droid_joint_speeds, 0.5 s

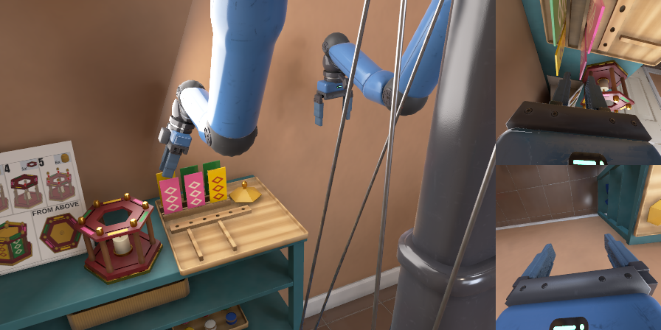R joints 6 21 88 0 -108 -6, 554 -264 1018, 0 0 -100, 0 100 0, 94. L joints -4 21 74 -25 -93 89, 575 275 966, 5 42 -91, -100 6 -3, 30. Torso joints 838. Base. Camera -410 458 1450, 82 -36 -44, -42 -91 -5

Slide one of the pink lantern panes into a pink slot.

[0.00, 0.00, 0.00, 0.00, 0.00, 0.00, 0.00, 0.00, -0.02, -0.10, -0.01, 0.12, 0.06, 0.68, 0.000, 0.000, 0.000, 0.000]
